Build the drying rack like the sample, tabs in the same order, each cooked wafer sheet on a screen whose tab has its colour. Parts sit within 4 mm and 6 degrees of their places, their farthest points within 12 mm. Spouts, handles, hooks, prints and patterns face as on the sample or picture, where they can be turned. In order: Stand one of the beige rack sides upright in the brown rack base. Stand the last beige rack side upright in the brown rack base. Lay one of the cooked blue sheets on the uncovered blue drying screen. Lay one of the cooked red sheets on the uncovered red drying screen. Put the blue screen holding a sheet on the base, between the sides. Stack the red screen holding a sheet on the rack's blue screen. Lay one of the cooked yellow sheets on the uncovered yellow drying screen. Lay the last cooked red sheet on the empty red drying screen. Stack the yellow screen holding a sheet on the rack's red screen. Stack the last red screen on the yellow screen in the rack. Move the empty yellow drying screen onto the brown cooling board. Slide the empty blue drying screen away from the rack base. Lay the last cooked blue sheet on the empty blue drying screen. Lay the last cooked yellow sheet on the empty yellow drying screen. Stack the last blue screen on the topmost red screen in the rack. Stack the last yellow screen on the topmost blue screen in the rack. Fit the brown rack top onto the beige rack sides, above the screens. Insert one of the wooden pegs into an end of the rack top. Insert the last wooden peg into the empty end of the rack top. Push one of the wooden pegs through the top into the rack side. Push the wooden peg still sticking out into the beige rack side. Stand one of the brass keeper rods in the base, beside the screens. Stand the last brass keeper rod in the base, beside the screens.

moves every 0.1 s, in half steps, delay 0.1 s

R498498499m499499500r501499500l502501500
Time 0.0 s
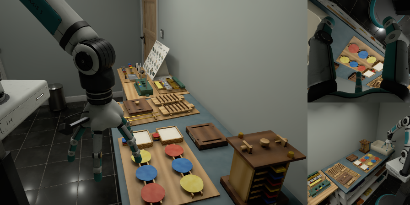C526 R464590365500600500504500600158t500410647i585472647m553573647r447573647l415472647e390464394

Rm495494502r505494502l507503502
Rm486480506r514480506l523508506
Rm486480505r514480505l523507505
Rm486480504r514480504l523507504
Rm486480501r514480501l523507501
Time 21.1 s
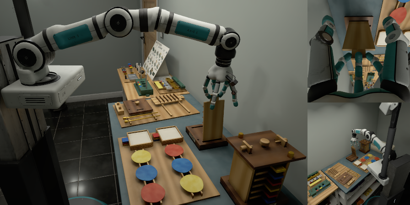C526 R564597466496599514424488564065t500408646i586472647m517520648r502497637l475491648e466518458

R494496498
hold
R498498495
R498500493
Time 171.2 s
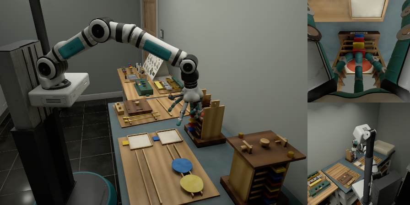C526 R543626477514599503564488576086t500376623i611464630m515517646r504495633l480491646e441530500

Rm503504499r502497495l495499500
Rm504506499r503495492l493498499
Rm504506499r504494491l493498499
Rm504507500r501498498l492498500
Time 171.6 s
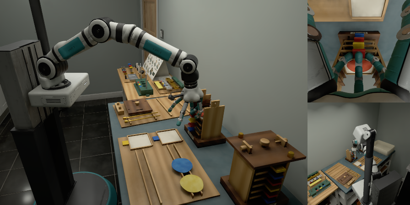C526 R543626477515599503564488576088t500376623i611464630m516518645r505493631l479491646e441530499

Rm501503501r499501502l497500501
Rm499500501r499502504l500501501
Rm498499501r499502503
hold
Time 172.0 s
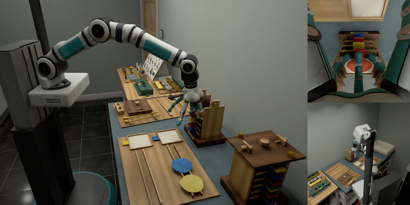C526 R543626477515599503564488576094t500376623i611464630m519523646r506491628l472490646e441530499

hold
hold
R482492495
R464488493
R447490486501500496500
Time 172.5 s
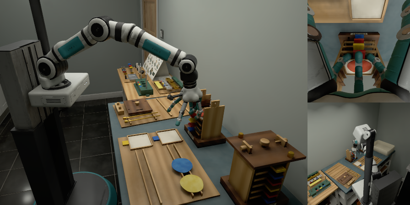C526 R541625476515599503564488576093t500376623i611464630m518523646r506492629l473490646e440529499

R440502483502500488500m499500500l500501501
R450516481502500473500
R464528482502502460500
R476530484501502460500
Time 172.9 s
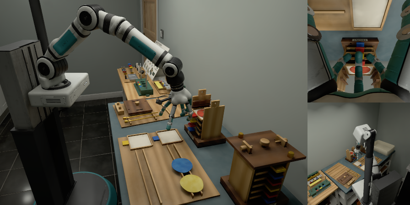C526 R531627473529596505561478576093t500376623i611464630m517523646r506492629l473491647e431517498

R486526486500502466500
R491522490501500470500
R493520495503500475500
R497516497503500480500
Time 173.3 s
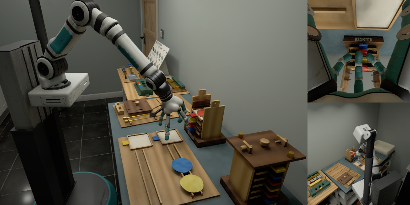C526 R529633470551586506554462575093t500376623i611464630m517523646r506492629l473491647e425513496

R500514496500500483500
R504516495499502487500
R508518495497502490500
R515520499498502495500
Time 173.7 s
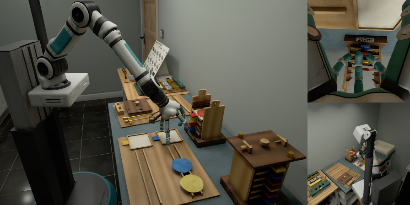C526 R530636469560580506551457574093t500376623i611464630m517523646r506492629l473491647e426514494

R522518504
R518512505501500498500
R507504503
hold
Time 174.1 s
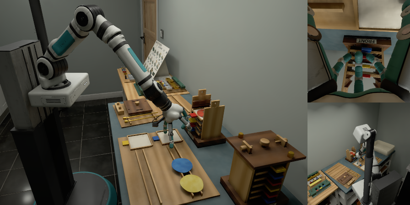C526 R534640470562578505550456574093t500376623i611464630m517523646r506492629l473491647e429518494

hold
R502498501
R504498501
R506498502
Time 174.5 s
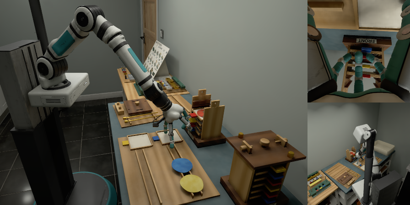C526 R535640470562578505550456574093t500376623i611464630m517523646r506492629l473491647e429518494

R506498502
R504498501
R502498501
hold
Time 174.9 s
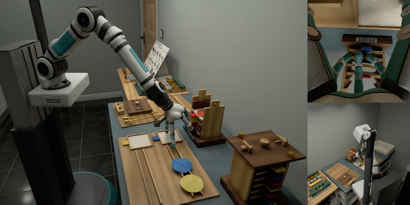C526 R536640470562578505550456574093t500376623i611464630m517523646r506492629l473491647e430519494

hold
hold
R476492495
R455484489
R436466488501500503500
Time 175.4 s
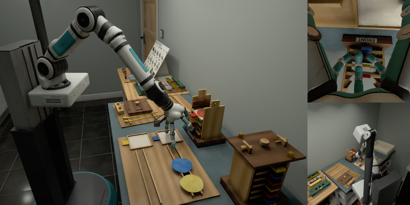C526 R535640470562578505550456574093t500376623i611464630m517523646r506492629l473491647e429518494

R424458492502498507500
R403484501504494519500
R382520510505492532500
R372538511506494539500
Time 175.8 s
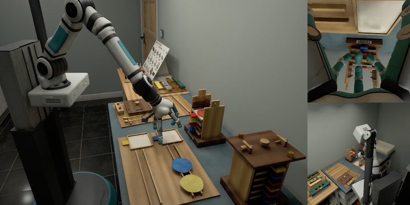C526 R519634468557582507551458575093t500376623i611464630m517523646r506492629l473491647e419509494

R367538507503496542500
R363534499499498542500
R364530492494500543500
R369522484491502541500
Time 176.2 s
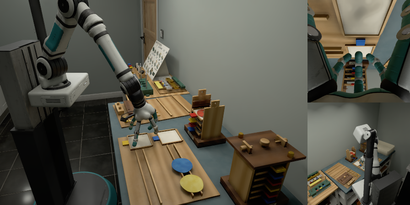C526 R490642469531594510559473576093t500376623i611464630m517523646r506492629l473491647e413504494

R378516479490502537500
R403510480490502531500
R433504485491502522500
R464502493493500512500
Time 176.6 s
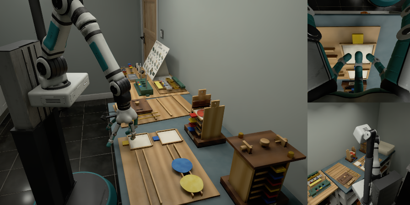C526 R467646466509600504564491576093t500376623i611464630m517523646r506492629l473491647e409502494

hold
hold
hold
R516510502
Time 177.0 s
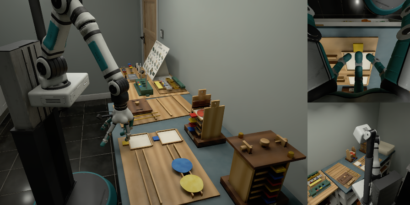C526 R460646464502600500565499576093t500376623i611464630m517523646r506492629l473491647e408501495

R530522505
R528530504501498498500
R514530503
R492518499
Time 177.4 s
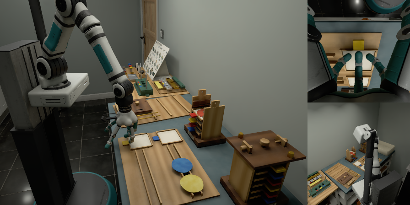C526 R464650465501600500565499576093t500376623i611464630m517523646r506492629l473491647e413504493

R474504494
R455500489
R447500488
R450498489
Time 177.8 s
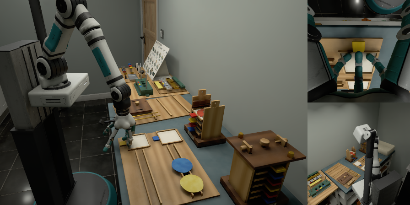C526 R461653464502600500564498577093t500376623i611464630m517523646r506492629l473491647e412505492

R461498491
R474488494501500498500
R484478498502500494500
R482482497502500488500
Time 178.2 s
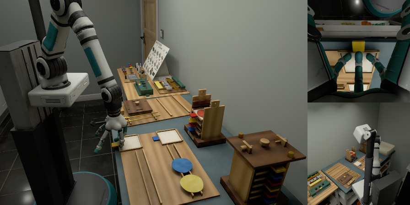C526 R453653462503600501564498577093t500376623i611464630m517523646r506492629l473491647e408502491

R478492496504500484500
R479498494504500484500
R484498496502500488500
R490500498
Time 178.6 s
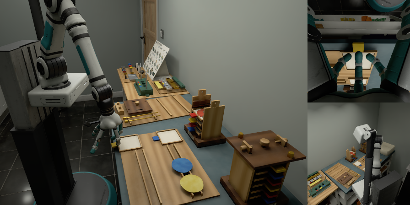C526 R449650461513599503563489577093t500376623i611464630m517523646r506492629l473491647e402500491

hold
hold
R500498500
R500500500
R497512501
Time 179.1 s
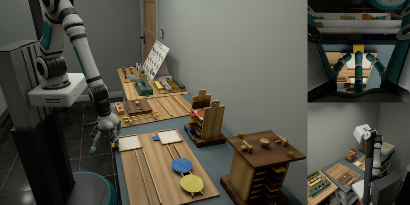C526 R448650461515599504563487576093t500376623i611464630m517523646r506492629l473491647e401499490

R496524500
R497526501501502498500
R498518499
R498510499
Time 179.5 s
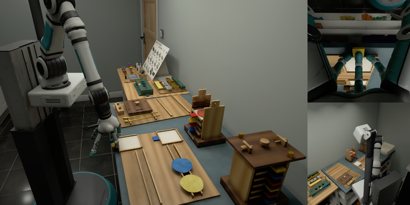C526 R448655461516599504564487576093t500376623i611464630m517523646r506492629l473491647e404502488

R498502499
hold
hold
Rm495494501r498503504l507502501
Rm493491498l512504496
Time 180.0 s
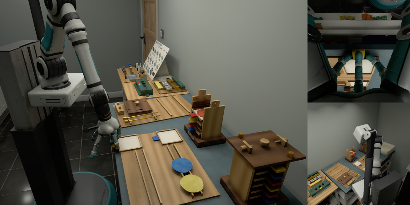C526 R448656461516599504564487576093t500376623i611464630m517523646r506492629l473491647e405502487

Rm493490497l513504495
Rm491488494l515505492
Rm490488492l515506492
Rl514508492
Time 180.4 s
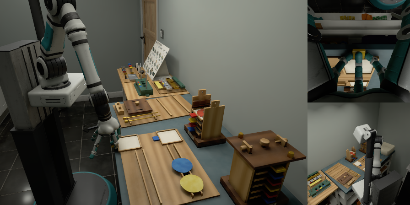C526 R448656461516599504564487576087t500376623i611464630m514518647r504494633l479492646e405502487

Rr499501502
Rm489491493r499501503
Rr499502503
hold
